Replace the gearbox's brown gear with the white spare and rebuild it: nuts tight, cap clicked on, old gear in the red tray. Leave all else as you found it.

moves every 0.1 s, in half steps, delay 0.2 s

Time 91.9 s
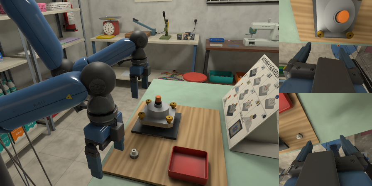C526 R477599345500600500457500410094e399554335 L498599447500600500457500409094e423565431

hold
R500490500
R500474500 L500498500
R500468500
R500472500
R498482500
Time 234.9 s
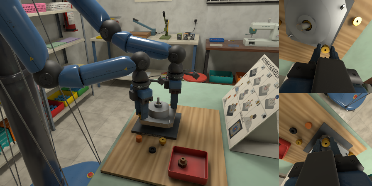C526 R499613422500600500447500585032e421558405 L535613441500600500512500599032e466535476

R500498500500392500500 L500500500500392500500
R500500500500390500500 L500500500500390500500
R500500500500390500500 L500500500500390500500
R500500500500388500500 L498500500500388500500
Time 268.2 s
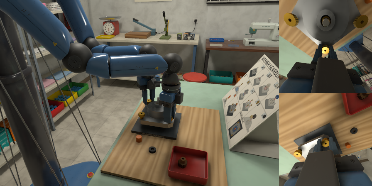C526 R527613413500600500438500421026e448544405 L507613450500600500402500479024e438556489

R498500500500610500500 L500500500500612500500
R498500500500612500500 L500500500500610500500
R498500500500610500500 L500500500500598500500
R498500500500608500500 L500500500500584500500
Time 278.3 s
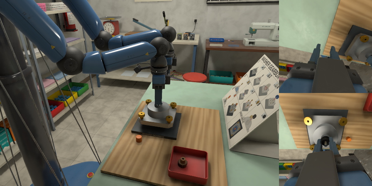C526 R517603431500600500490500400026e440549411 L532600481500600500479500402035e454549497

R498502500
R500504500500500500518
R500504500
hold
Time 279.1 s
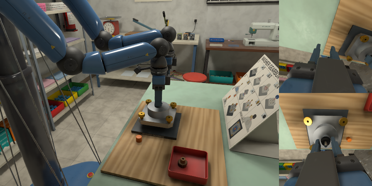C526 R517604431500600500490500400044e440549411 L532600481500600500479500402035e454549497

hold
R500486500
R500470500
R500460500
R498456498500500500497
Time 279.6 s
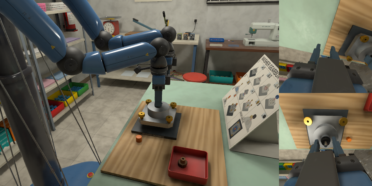C526 R517603431500600500490500400044e440549411 L532600481500600500479500402035e454549497

R489464487
R479478472
R464500453
R452518436
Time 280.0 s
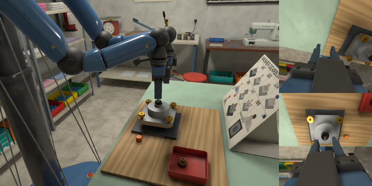C526 R516594430500600500490500400041e440549411 L532600481500600500479500402035e454549497

R443542425
R441560421
R445574429
R455578442
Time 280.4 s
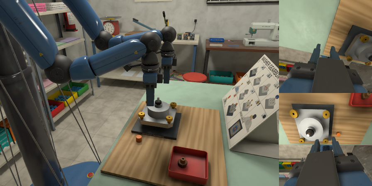C526 R506598417500600500490500400041e429555404 L532600481500600500479500402035e454549497

R468574461
R484564477
R493544489
R498524496
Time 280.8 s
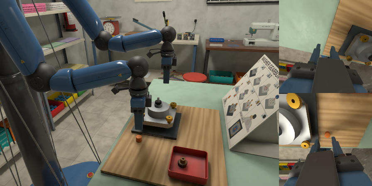C526 R496614404500600500490500400041e417559400 L532600480500600500479500402035e454549497

R500510500
hold
hold
hold
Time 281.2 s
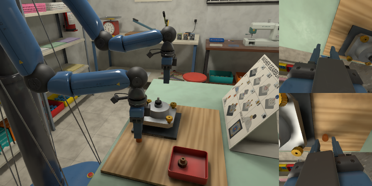C526 R496621402500600500490500400041e416560400 L532600481500600500479500402035e454549497

hold
R500508500
R500518500
R500530500
R500536500500500500460
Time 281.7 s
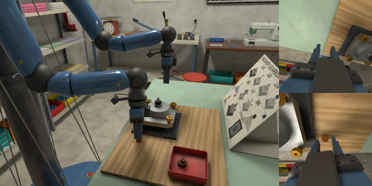C526 R496623402500600500490500400041e416560400 L532600481500600500479500402035e454549497

R500526500
R500512500
hold
R498502500
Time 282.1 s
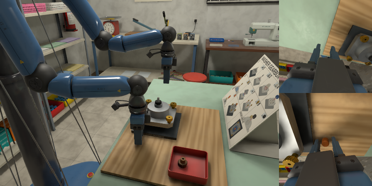C526 R496629402500600500490500400041e417559400 L532600481500600500479500402035e454549497

hold
hold
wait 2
R498486500
R498470500
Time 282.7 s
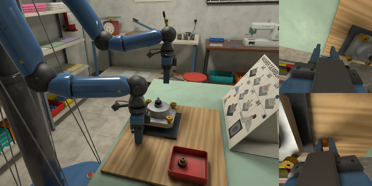C526 R496629402500600500490500400023e417559400 L532600481500600500479500402035e454549497

R500454500
R502442504
R511430513
R521424528
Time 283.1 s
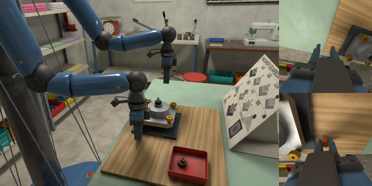C526 R496623402500600500490500400023e416560400 L532600481500600500479500402035e454549497

R534422547
R548424564
R557428575
R559438579
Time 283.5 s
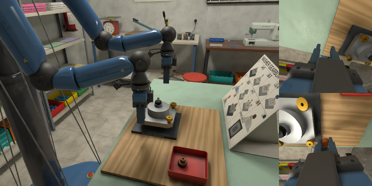C526 R500607409500600500490500400023e421558401 L532600481500600500479500402035e454549496

R553452572
R543466558
R528482540
R516496523
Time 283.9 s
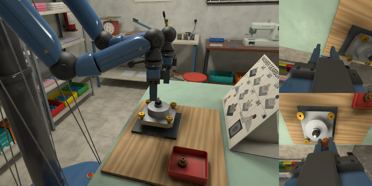C526 R513593425499600499490499400023e437551408 L532600481500600500479500402035e454549496

R507508509
R502514502
R500514500
R500512500
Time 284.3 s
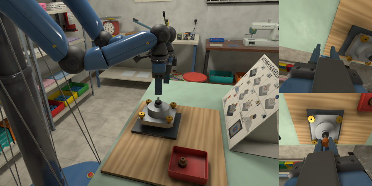C526 R517592431500600500490500400023e441548411 L532600481500600500479500402035e454549497

hold
hold
hold
hold
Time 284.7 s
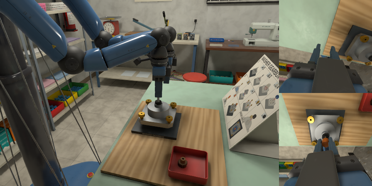C526 R517594431500600500490500400023e441548411 L532600481500600500479500402035e454549496

hold
R498498498
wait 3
R500504502
R500508502
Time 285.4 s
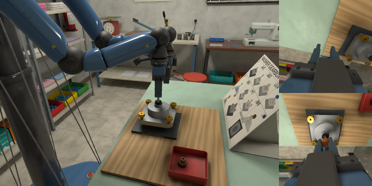C526 R517594431500600500490500400023e441548411 L532600481500600500479500402035e454549497

R500510500
R500510500
R500510500
R500508500
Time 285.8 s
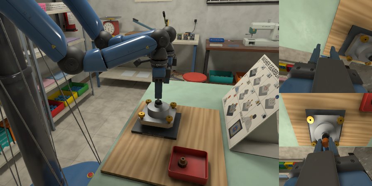C526 R517596431500600500490500400023e441548411 L532600481500600500479500402035e454549497

hold
hold
hold
R498506500
R498514500
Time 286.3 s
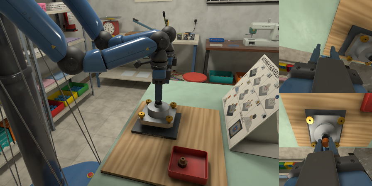C526 R517598431500600500490500400023e441549411 L532600481500600500479500402035e454549497

R500516500
R500514500
R500512500
R498514500
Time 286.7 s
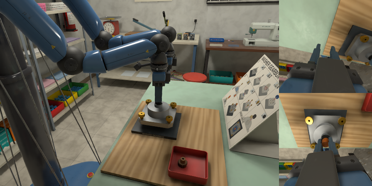C526 R517600431500600500490500400023e440549411 L532600481500600500479500402035e454549497

hold
hold
R498508500
R498504500
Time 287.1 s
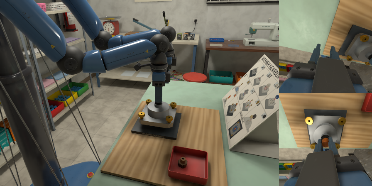C526 R517600431500600500490500400023e441548411 L532600481500600500479500402035e454549496

R498500500
R498498500
R498496500
hold
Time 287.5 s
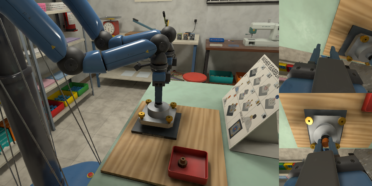C526 R517600431500600500490500400023e440549411 L532600481500600500479500402035e454549497

hold
R498498500
R498498500502500500519
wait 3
R500500500500500500500
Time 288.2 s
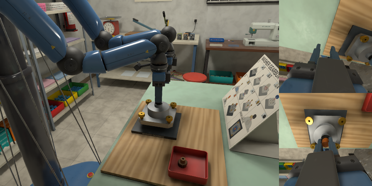C526 R517600431500600500491500400023e440549411 L532600481500600500479500402035e454549497

hold
hold
hold
R500488500
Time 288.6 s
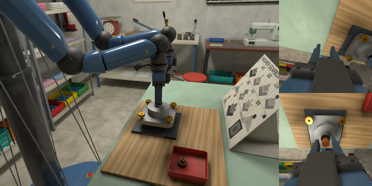C526 R517600431500600500491500400042e440549411 L532600481500600500479500402035e454549496

R498476500
R498470500
R498470498500500500528
R495476486
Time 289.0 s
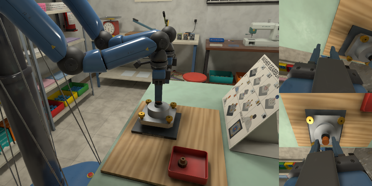C526 R517597431500600500491500400042e440549411 L532600481500600500479500402035e454549497

R489484471
R482492451
R472498434
R467500421
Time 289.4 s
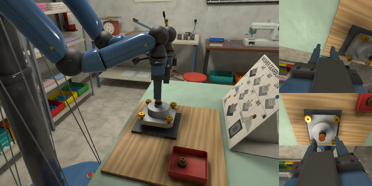C526 R515592427500600500491500400068e440549410 L532600481500600500479500402035e454549497

R466502415
R469506424
R474506438
R484506459
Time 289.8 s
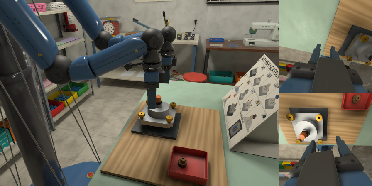C526 R508592409500600501490501400070e432554403 L532600481500600500479500402035e454549497

R492504477
R495502490
hold
R500500500
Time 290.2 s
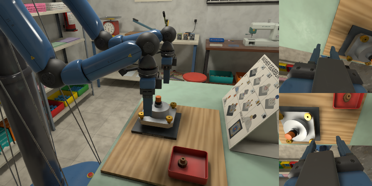C526 R505594401500600500491500400070e428556400 L532600481500600500479500402035e454549497

hold
hold
hold
hold
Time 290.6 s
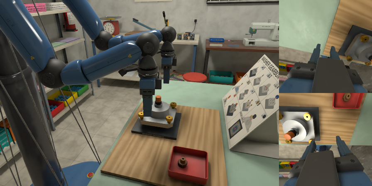C526 R505594401500600500491500400070e428556400 L532600481500600500479500402035e454549497

hold
hold
hold
hold
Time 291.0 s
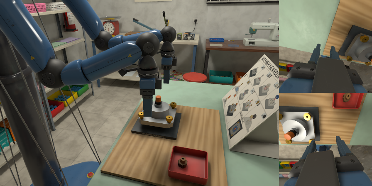C526 R505594401500600500491500400070e428556400 L532600481500600500479500402035e454549497

done
